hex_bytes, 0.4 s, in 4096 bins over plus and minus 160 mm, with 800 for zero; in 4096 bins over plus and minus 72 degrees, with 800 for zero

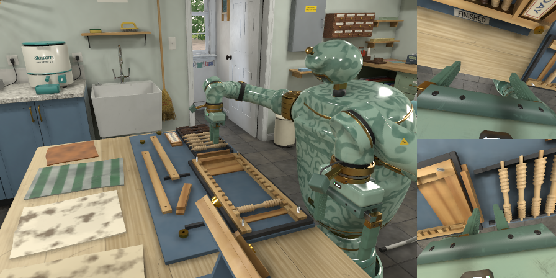R 18 457 1160, 0 100 -1, -32 1 95, 30. L 245 380 477, 0 100 1, -33 -1 95, 110. Base. Camera 1420, 0 37 93, 100 1 0

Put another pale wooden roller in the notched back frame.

7F0A4F89A800800800B93800800800800800800000800800800
